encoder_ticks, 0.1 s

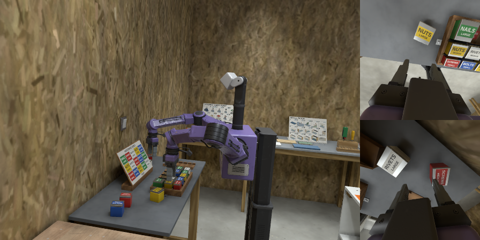R joints 109 48 57 69 -43 -94 8, 598 -381 84, -1 0 -100, 59 -81 -1, 65. L joints 147 57 40 129 -41 -88 73, 389 223 141, 0 0 -100, -15 -99 0, 56. Torso joints 741. Base. Camera 232 1721 682, 8 -98 -16, -99 -9 5
3293,2590,2698,2836,1563,974,2139,65,3717,2693,2497,3516,1576,1045,2877,56,741,0,0,2048

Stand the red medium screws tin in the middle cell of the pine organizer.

3233,2510,2705,2619,1615,957,2090,65,3717,2694,2497,3516,1577,1045,2877,56,741,0,0,2048
